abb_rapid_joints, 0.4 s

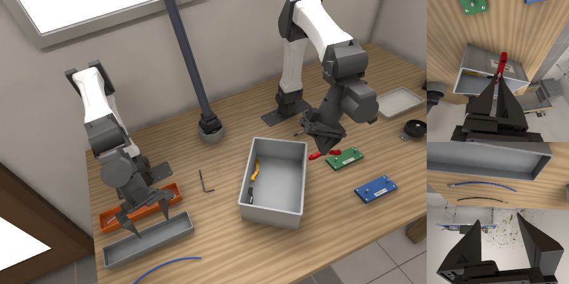R joints -2 -32 132 39 86 -15, 318 -307 132, 65 5 -75, -22 97 -12, 75. L joints 15 2 98 71 66 -97, 365 189 142, 3 -43 -90, 91 -36 20, 9. Camera 688 -218 744, -64 20 -74, 44 88 -15
T_ROB_R: MoveAbsJ [-1.5,-32.4,132.2,39.3,86.0,-15.4], vmax, fine, tool0;
T_ROB_R: g_MoveTo 75.0;
T_ROB_L: MoveAbsJ [14.6,1.8,98.1,71.3,65.7,-97.4], vmax, fine, tool0;
T_ROB_L: g_MoveTo 9.0;

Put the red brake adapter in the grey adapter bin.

T_ROB_L: MoveAbsJ [29.1,6.6,91.3,68.3,65.7,-91.9], vmax, fine, tool0;
T_ROB_L: g_MoveTo 0.0;
